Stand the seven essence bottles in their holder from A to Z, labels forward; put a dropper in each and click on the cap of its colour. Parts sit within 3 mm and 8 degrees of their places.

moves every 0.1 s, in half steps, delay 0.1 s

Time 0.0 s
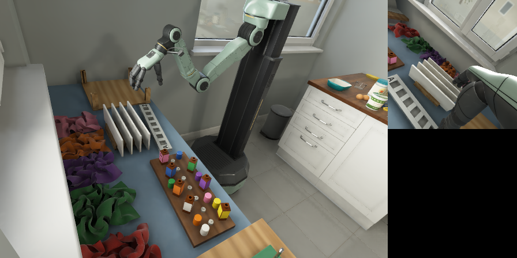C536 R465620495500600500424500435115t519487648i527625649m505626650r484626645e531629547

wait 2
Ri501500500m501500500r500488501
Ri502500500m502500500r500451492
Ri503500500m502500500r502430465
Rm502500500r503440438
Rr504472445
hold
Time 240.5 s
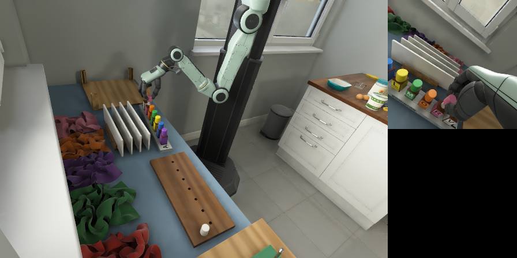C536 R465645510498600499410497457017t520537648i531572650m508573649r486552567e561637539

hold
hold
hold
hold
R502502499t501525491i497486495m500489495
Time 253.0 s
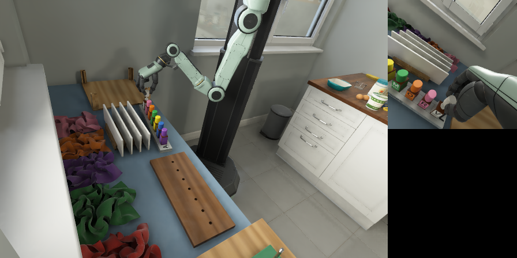C536 R459645522497600498410497456016t519535648i531570650m508572649r486551568e556636540

R500510500
R500504500
hold
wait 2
R502500499t503525492i497486495m500490496
R502504499500500497500t504528490i497485494m500488495
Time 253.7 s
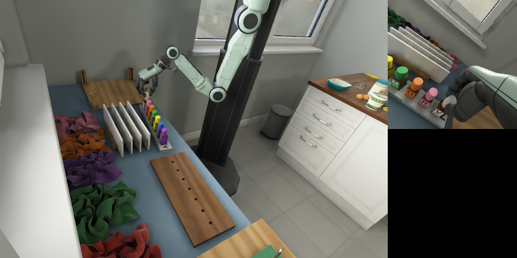C536 R459647522496600499410496457016t519535648i531570650m508572649r486551568e559637540

R502508499499500496500t504530489i496483494m500486494
R500510500
R500510500
R500510500t504527491i497484494m499487495
R500512500t503521494i498487495m499490496r500501499
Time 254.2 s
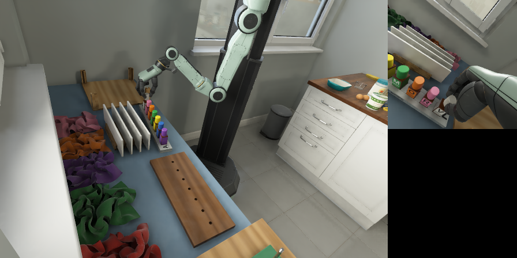C536 R459649522498600498410498457016t519536648i531569650m509572650r486551568e559637540

R500512500
R500512500
R502514499t504525492i497487495m499489495
R502518499t504529490i497486495m499488495
R502522499t505532488i496485494m499488495
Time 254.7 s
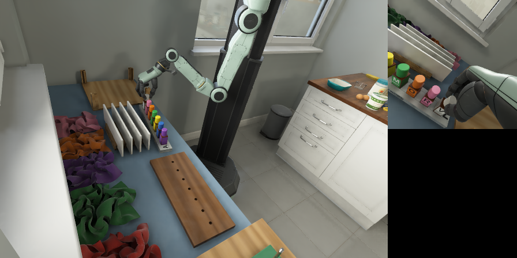C536 R459651522498600498410497457016t519535649i531568650m508571649r486552567e560637540

R502526499
R502528499t504531489i497487495m499487495
R497488500500500500500t503529490i498486494m499486494
hold
hold
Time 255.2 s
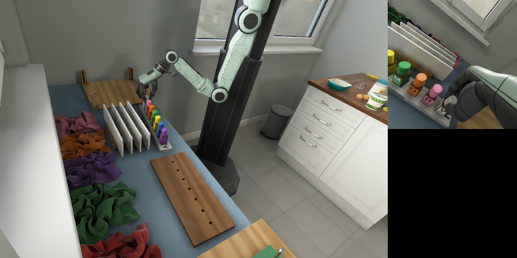C536 R459652522498600498410497457014t519536648i531567650m507572649r486552567e561637540

R502500499
hold
hold
Rt503524492i496488496m501487495
R500502500t501513497i498494498m501493498
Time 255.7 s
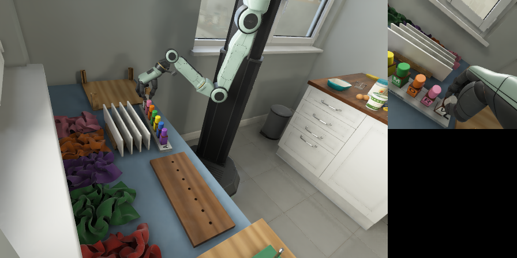C536 R459651522498600498410497457014t519536648i532567649m507572649r486552567e561637540

R503508500t500501500i500499500m499500500
R503508500t500500499i501500500m499500500
R500502500t500500499i500501499m499501499
Ri500501499
R500498500t501500500m500501500
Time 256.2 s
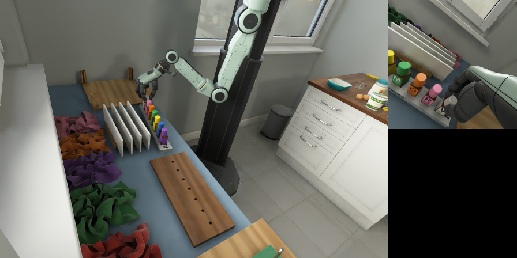C536 R459653522498600498410497457018t518534648i532568650m507573650r486552567e561637540

R500496500t500496500i500505500m500505500r500500501
R500496500t501492500i501514500m501510500r500498505
R500492500t501490500i499517500m501512500r500496508
R500486500t501491501i499515501m501512501r500497508
R500476500t500491501i499512501m501511501r500499507
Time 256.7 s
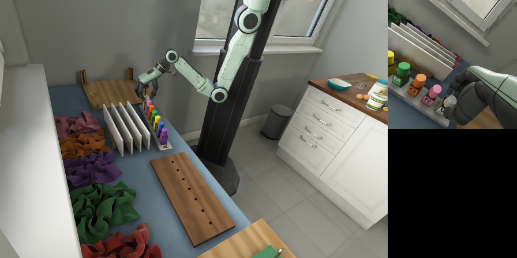C536 R459652522498600498410497457037t519527648i532581649m507583649r486550571e561637540

R500468500t500491500i499510500m501510500r500500505
R500454500t500494500m500505500
R502436499t500498500m500502500
R507420500i500501500
R516408501
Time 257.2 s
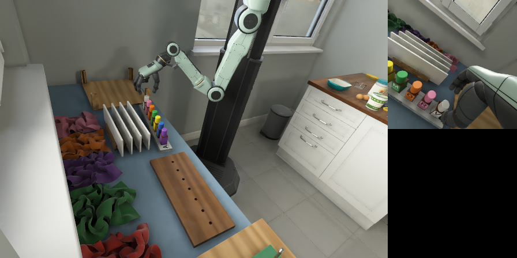C536 R459640522497600498410497457061t519516649i531596650m508596650r486549579e554636540

R532420504
R551450503500500500500
R556476502501502502500
R547492504
R530500504
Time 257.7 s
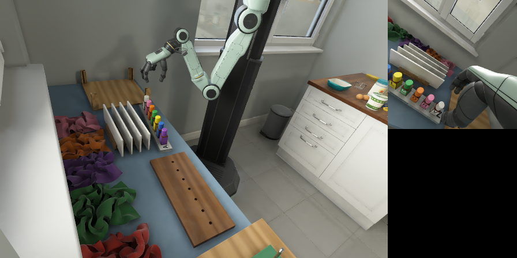C536 R469623522496600498409495458060t519516649i531596650m508596650r486549579e550635540

R511502502
hold
hold
hold
hold
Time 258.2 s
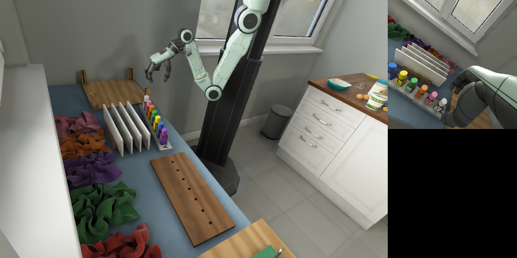C536 R473623523496600499409496458060t519516649i531596650m508596650r486549579e552636540

hold
hold
hold
hold
hold
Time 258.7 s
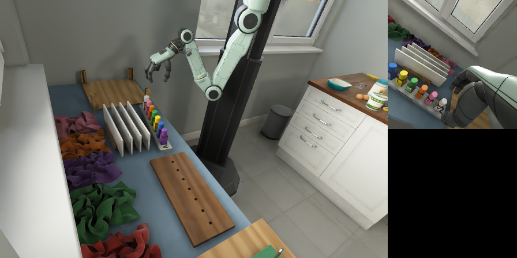C536 R473623523496600499409496458060t519516649i531596650m508596650r486549579e552636540

hold
hold
hold
hold
hold
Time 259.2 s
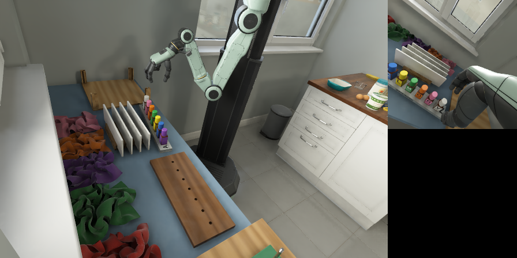C536 R473623523496600499409496458060t519516649i531596650m508596650r486549579e552636540

done
